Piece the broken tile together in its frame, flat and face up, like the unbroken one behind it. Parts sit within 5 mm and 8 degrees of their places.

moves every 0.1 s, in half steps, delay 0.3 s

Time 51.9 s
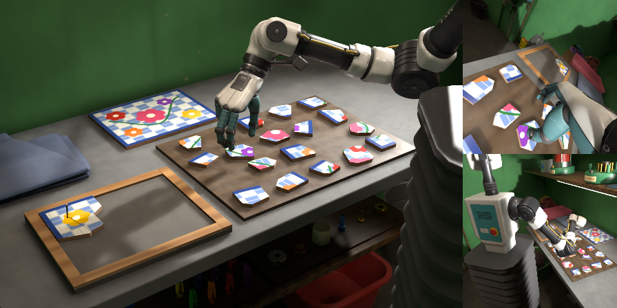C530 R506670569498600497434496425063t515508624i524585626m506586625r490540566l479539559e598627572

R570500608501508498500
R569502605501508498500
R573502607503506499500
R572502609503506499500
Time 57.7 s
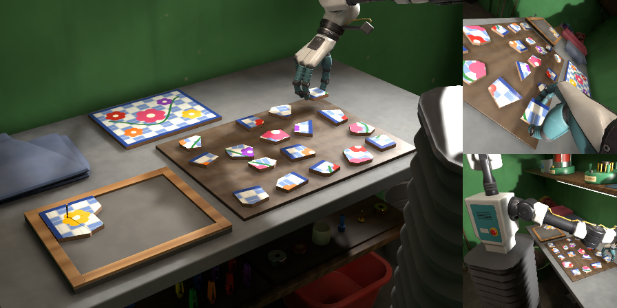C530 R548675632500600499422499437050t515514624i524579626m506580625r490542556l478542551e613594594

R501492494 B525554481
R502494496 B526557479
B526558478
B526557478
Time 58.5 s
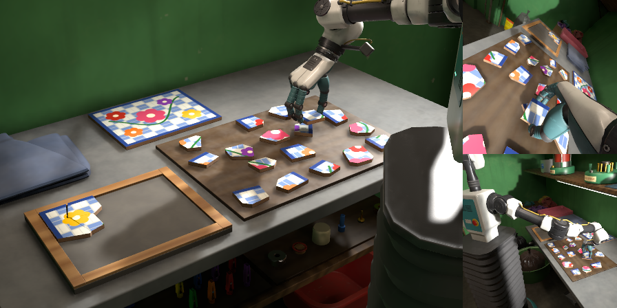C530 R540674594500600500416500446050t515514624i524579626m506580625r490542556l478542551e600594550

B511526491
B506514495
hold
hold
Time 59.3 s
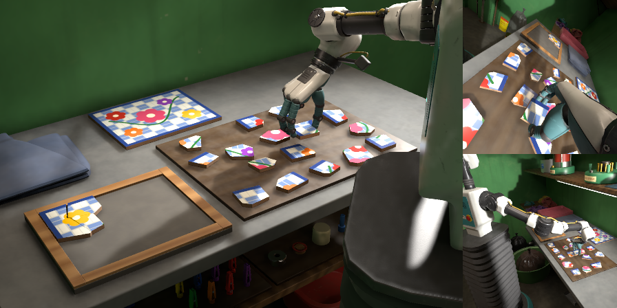C530 R537675582500600499413500450050t515514624i524579626m506580625r490542556l478542551e594595534

hold
hold
hold
R479490478
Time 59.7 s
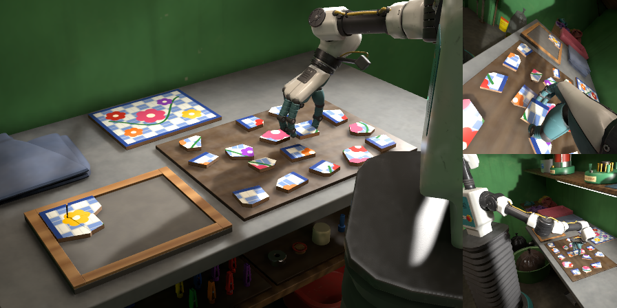C530 R536674581500600500413500450050t515514624i524579626m506580625r490542556l478542551e595594534

R453486453
R426484430499500502500
R410488416
R402490410499500502500
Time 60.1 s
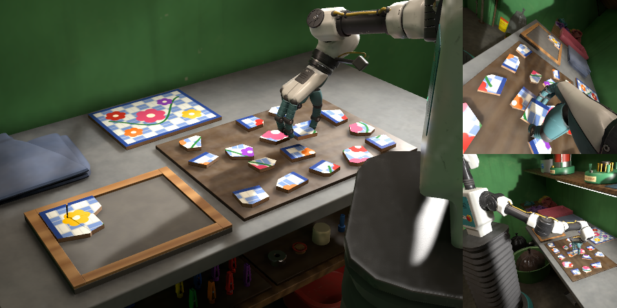C530 R532673577500600500413500450050t515514624i524579626m506580625r490542556l478542551e596592534

R399492411498500504500
R398494411t499509499r500501500
R398496409498500504500
R400496410
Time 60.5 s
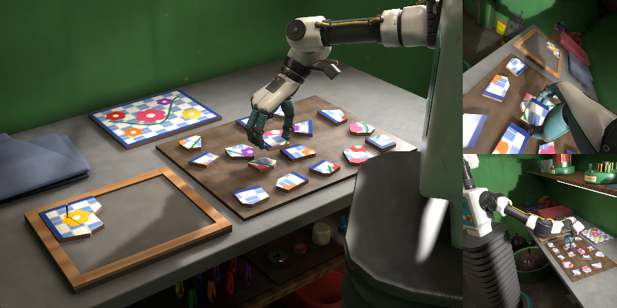C530 R510672557499600498413498450050t515514624i524579626m506580625r490542556l478542551e595600531

R400496410499500502500
R399496411499500502500
R399498411498500504500
R401500412
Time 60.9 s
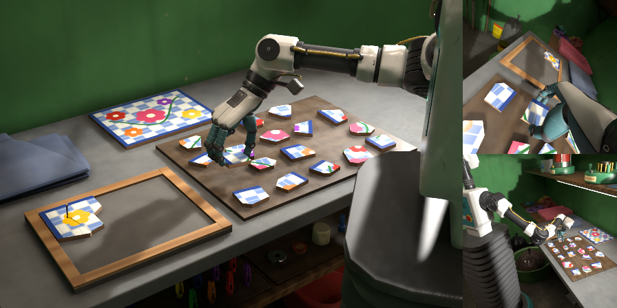C530 R488671538497600497413496450050t514515624i524579626m506580625r490543556l478542551e583619520

R402500410
R402498410501500503500
R400500410500500504500
R400500410
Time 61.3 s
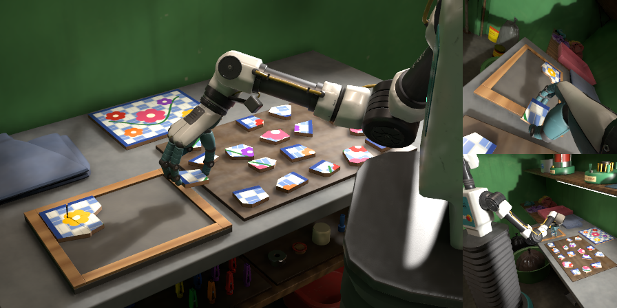C530 R467672519496600496414494450050t514515624i524579626m506580625r490543556l478542551e562632503

R402500410499500502500
R402502410498500504500
R405502414
R418502424
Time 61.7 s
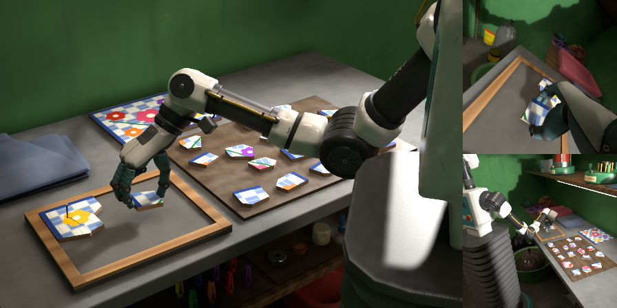C530 R449673503494600496414493450050t514515624i524579626m506580625r490543556l478542551e542633484

R434502438501500503500t501509499
R454504455
R473504473
R489502486
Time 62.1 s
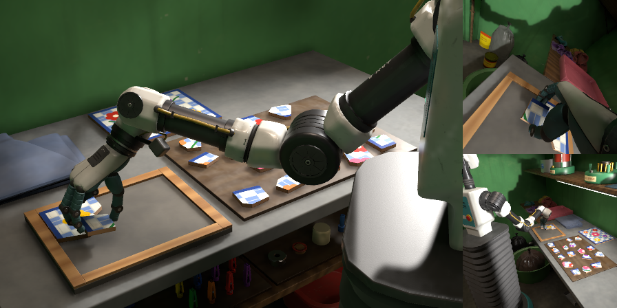C530 R430674486493600495414491450050t514515624i524579626m506580625r490543556l478542551e527626472

hold
hold
hold
hold
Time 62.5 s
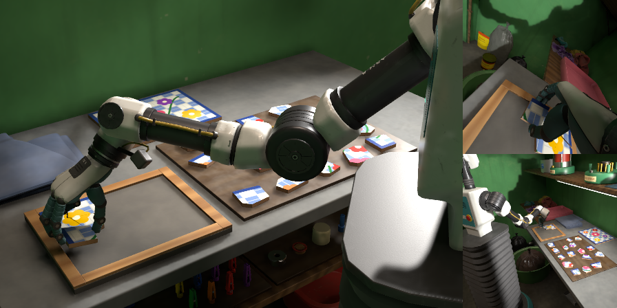C530 R427675483492600495414491450050t514515624i524579626m506580625r490543556l478542551e523624470

R500500496
R500506496499502502500
R502512496
R503516497
R503512499
R501506498
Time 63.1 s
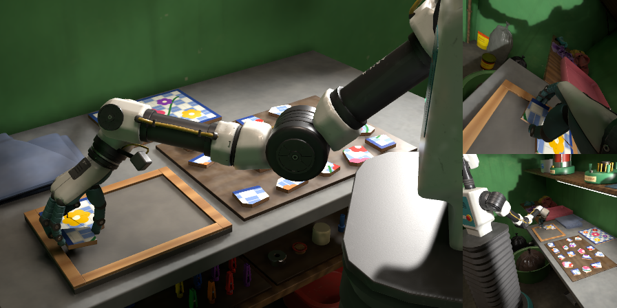C530 R427677483492600495414490451050t514515624i524579626m506580625r490543556l478542551e524624470

hold
R499496497
R498496499
hold
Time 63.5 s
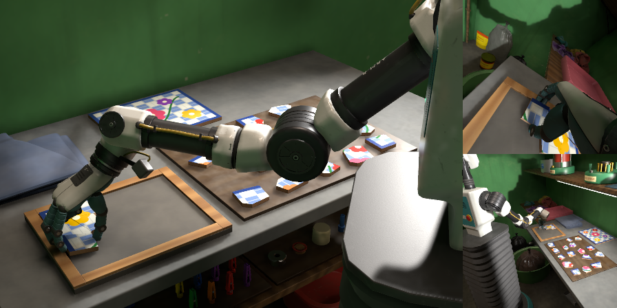C530 R427679483492599495413490451050t514515624i524579626m506580625r490543556l478542551e523624470

R500498500
hold
Rt502509499
hold
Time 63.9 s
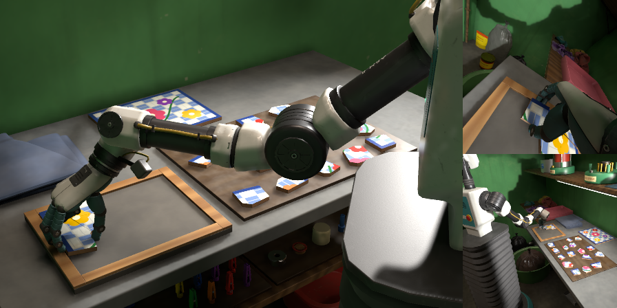C530 R426680483492599495413490451050t514515624i524579626m506580625r490543556l478542551e523623471

hold
hold
hold
hold
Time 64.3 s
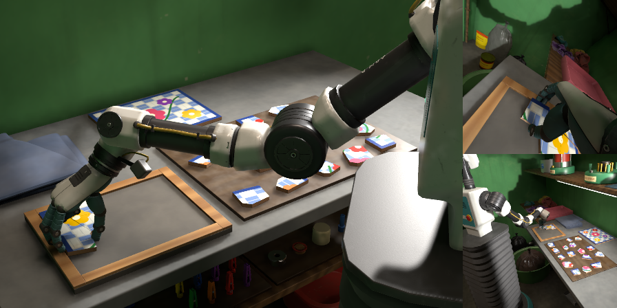C530 R426680483492599495413490451050t516515624i524579626m506580625r490543556l478542551e523623471

R503496499
hold
Rt499509499m499495500
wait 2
R501498498t500504500i500498500m500497500
Rt501500500i501500500m501500499
Rt501498500i500502500m500502500
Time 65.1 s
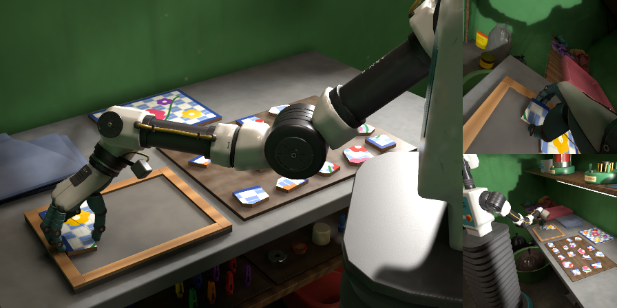C530 R426680484492599495413490451050t515515624i524579626m506580626r490543556l478542551e523623471

Rt501496500i500505500m500504500
hold
R503498497
Rt500497500
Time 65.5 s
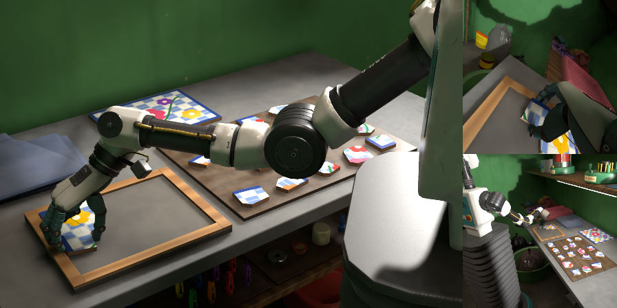C530 R426680484491599495413490451054t516513624i524582626m506582626r490543556l478542551e523623471

hold
Rt500497500
hold
R502496496
R502492496t500497500
R501484498500500500500
R501474498t499500500r500499502l500499502
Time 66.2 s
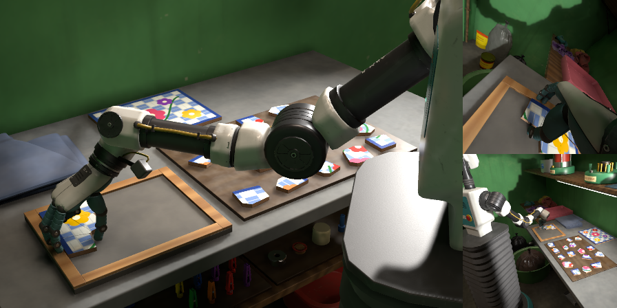C530 R426680484492600495413490451060t516510624i524584626m506584626r490543556l478542551e523623471

R501464498503500497500t500501500r500498504l500499503
R500456496507500490500r500498507l501497504
R498462495507500490500t500501500l501499505
R499478497
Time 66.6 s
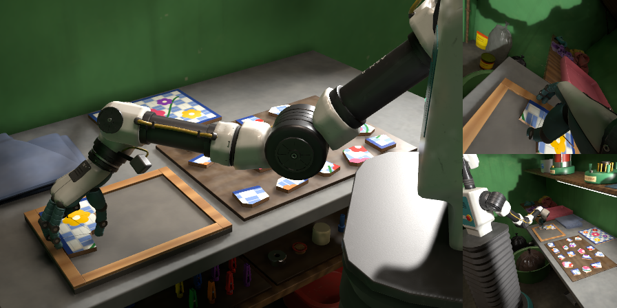C530 R427675484494600496413492451061t515509624i524584626m506584626r490541559l478540553e523623470

R501492498501500498500r500500502l500500503
Rr500500502
Rl500500502
R504496500500502500500
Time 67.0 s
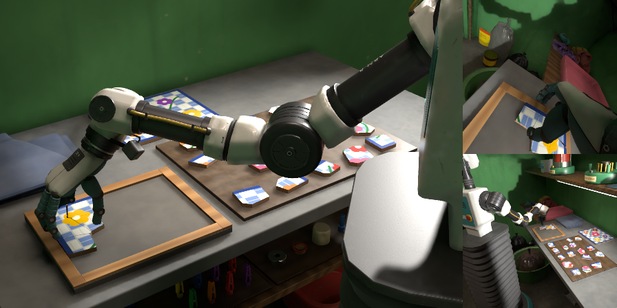C530 R426671483497600498413497451060t515509624i524584626m506584626r490541564l478539557e521621469

R519494511500516500500r500500501
R536490527500532500500
R557488543500550500500
R571490556501564498500
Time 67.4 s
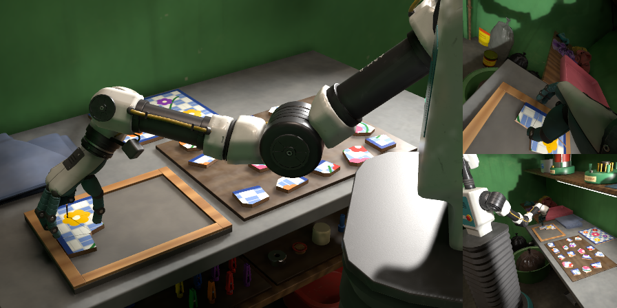C530 R429671485498600498410497457060t515509624i524584626m506584626r490541566l478539559e523623469

R582494563501572498500
R581494564501572498500
R579496564501572498500
R579498564503574499500
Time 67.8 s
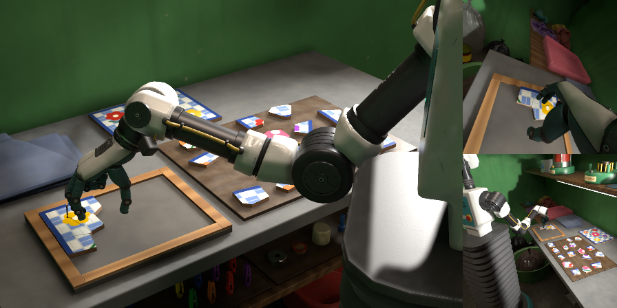C530 R443669498498600499400498502060t515509624i524584626m506584626r490541566l478539559e538635467

R580500562503572499500
R581500564501574498500
R581498564501574498500
R581500564501574498500
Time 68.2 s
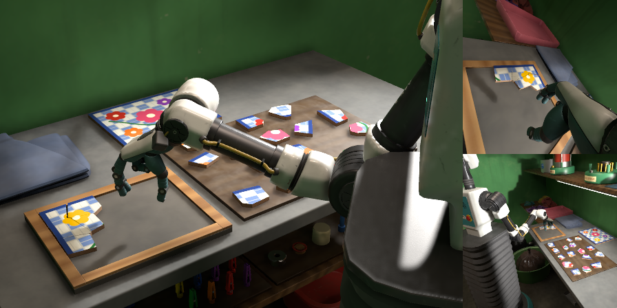C530 R458669510498600501411498546060t515509624i524584626m506584626r490541566l478539559e551641467

R579502564501572498500
R580502566501574498500
R578502565501572498500
R581502564499574497500
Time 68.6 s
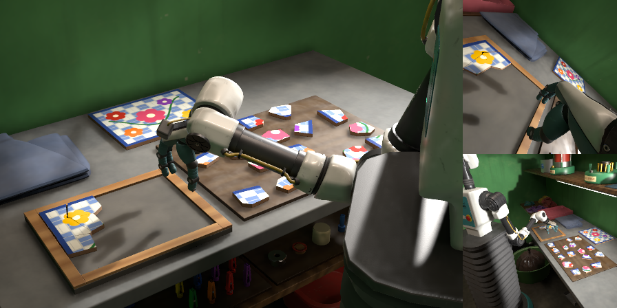C530 R476670525499600501452499588060t515509624i524584626m506584626r490541566l478539559e559643471

R579502564499574497500
R578504565499572497500
R580506566501574498500
R577504563500572500500
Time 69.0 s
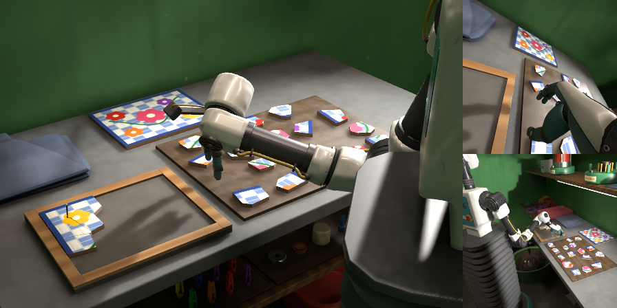C530 R491671538499600501496499600060t515509624i524584626m506584626r490541566l478539559e563642480

R568504554500562500500
R557506545498552499500
R541506531499536497500
R525504518501524498500
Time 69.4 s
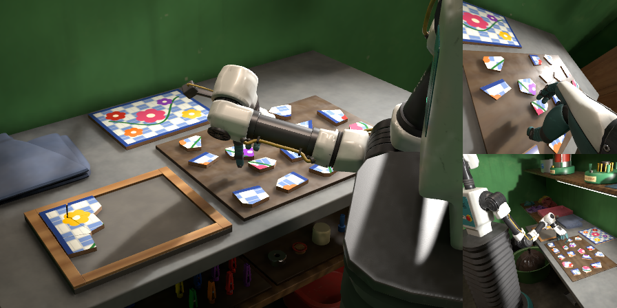C530 R508673552499600500549500587060t515509624i524584626m506584626r490541566l478539559e566639492

R513502506
hold
R501496498500500500500
hold
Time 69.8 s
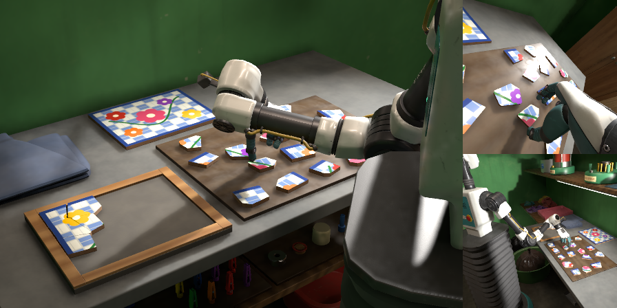C530 R513674556500600500562500579060t515509624i524584626m506584626r490541566l478539559e567637496

hold
hold
R499498497
R496498498
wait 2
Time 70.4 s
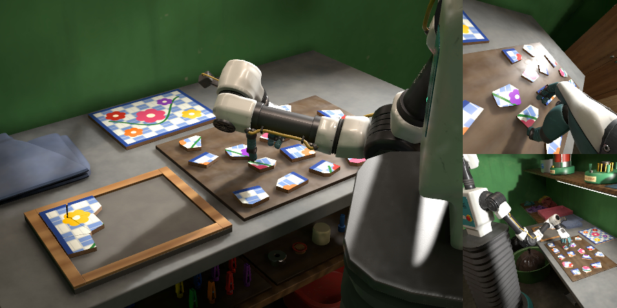C530 R513674556500600500562500579060t515509624i524584626m506584626r490541566l478539559e567636496

hold
R501518498
R501538498
R501540498
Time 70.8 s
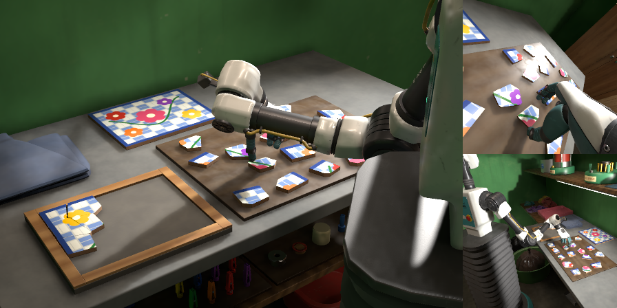C530 R512674556500600500562500579060t515509624i524584626m506584626r490541566l478539559e566636496

R501526498
R501512498
hold
hold
